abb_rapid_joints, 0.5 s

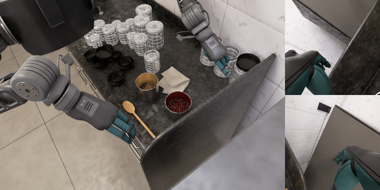R joints 90 28 -65 83 -105 74 -155, 635 -38 420, 1 13 -99, 86 50 7, 96, tips 15 -12 123, 21 106 124, 4 106 125, -13 107 122. L joints 44 81 -47 113 47 -53 22, 570 449 243, 23 32 -92, -96 22 -16, 72, tips 15 12 123, 16 -106 124, 6 -44 74, -10 -40 66. Torso joints 434. Base. Camera 924 -73 915, -53 24 -82, 56 82 -11
T_ROB_R: MoveAbsJ [89.9,27.5,-65.4,83.0,-104.8,74.2,-154.7], vmax, fine, tool0;
T_ROB_R: g_MoveTo 96.0;
T_ROB_R: Set_thumb [14.9,-12.0,123.1];
T_ROB_R: Set_index [21.1,105.6,124.2];
T_ROB_R: Set_middle [3.9,106.3,125.3];
T_ROB_R: Set_ring [-12.6,106.7,121.6];
T_ROB_L: MoveAbsJ [44.2,81.3,-46.6,112.5,47.2,-52.9,22.3], vmax, fine, tool0;
T_ROB_L: g_MoveTo 71.9;
T_ROB_L: Set_thumb [15.1,12.3,123.0];
T_ROB_L: Set_index [15.6,-105.5,123.8];
T_ROB_L: Set_middle [5.9,-43.8,74.2];
T_ROB_L: Set_ring [-9.7,-40.2,66.3];
Set_torso [434.3];
Set_base [0.0,0.0,0.0];

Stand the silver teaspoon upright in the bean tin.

T_ROB_L: MoveAbsJ [44.6,80.3,-46.5,112.5,48.7,-56.3,22.4], vmax, fine, tool0;
T_ROB_L: g_MoveTo 71.4;
T_ROB_L: Set_thumb [15.0,12.0,123.1];
T_ROB_L: Set_index [15.7,-105.7,124.2];
T_ROB_L: Set_middle [5.9,-43.8,74.1];
T_ROB_L: Set_ring [-9.8,-40.2,66.3];
Set_base [-0.1,0.0,0.0];
